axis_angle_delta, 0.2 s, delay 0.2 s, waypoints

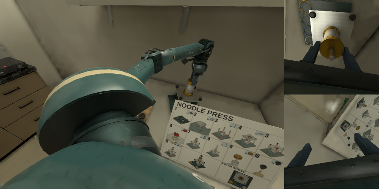R 407 -90 360, 0 0 -100, 0 100 0, 110. L 577 451 219, 4 -1 -100, 61 79 2, 57. Base. Head 66 42. Camera 63 77 589, 30 69 -66, 92 -40 0

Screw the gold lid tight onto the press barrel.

right position: 0.0 0.0 0.1
left position: -0.3 -0.3 -0.1; rotation: 0.55 -0.78 -0.29 0.3; gripper: 4.8
base: 0.0 0.0 0.0
